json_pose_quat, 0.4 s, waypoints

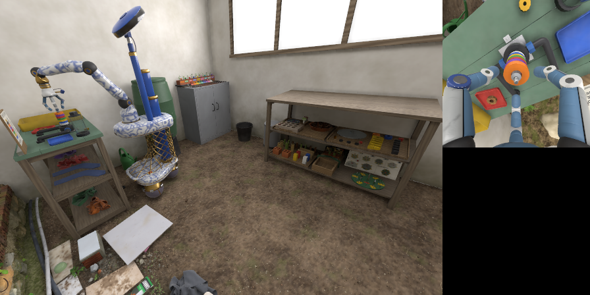R 512 -134 993, 0 -1 -100, 87 50 -1, 65, tips 0 -41 146, 35 21 146, -35 20 147. Base. Camera 512 1700 1242, -60 -65 -46, -71 70 -7
{"arm": {"position": [0.512, -0.134, 0.993], "rotation": [0.000, -0.501, -0.865, 0.003], "gripper": 0.065, "thumb": [0.000, -0.041, 0.146], "index": [0.035, 0.021, 0.146], "middle": [-0.035, 0.020, 0.147]}, "base": [0.000, 0.000, 0.000]}

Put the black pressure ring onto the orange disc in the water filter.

{"arm": {"position": [0.462, -0.154, 1.025], "rotation": [0.001, -0.503, -0.865, 0.003], "gripper": 0.078, "thumb": [0.000, -0.047, 0.146], "index": [0.040, 0.024, 0.146], "middle": [-0.041, 0.024, 0.146]}}
